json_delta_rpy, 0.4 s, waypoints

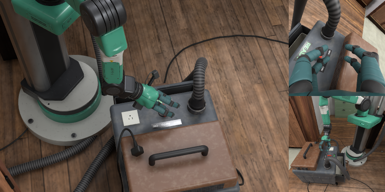R 558 -37 509, 58 44 -69, 82 -36 45, 42, tips 18 -30 147, 18 29 147, -18 28 147, -18 -29 147. Camera 989 -791 1932, -31 44 -84, 83 56 -2

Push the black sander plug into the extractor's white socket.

{"arm": {"position": {"x": -0.1, "y": -28.3, "z": 14.2}, "rotation": {"roll": -21.8, "pitch": 5.0, "yaw": 11.5}, "grip": 0.35, "thumb": {"thumb_x": 0.0, "thumb_y": -0.7, "thumb_z": 0.2}, "index": {"index_x": 0.0, "index_y": 1.8, "index_z": 0.3}, "middle": {"middle_x": 0.0, "middle_y": 1.8, "middle_z": 0.3}, "ring": {"ring_x": 0.0, "ring_y": -1.5, "ring_z": 0.3}}}
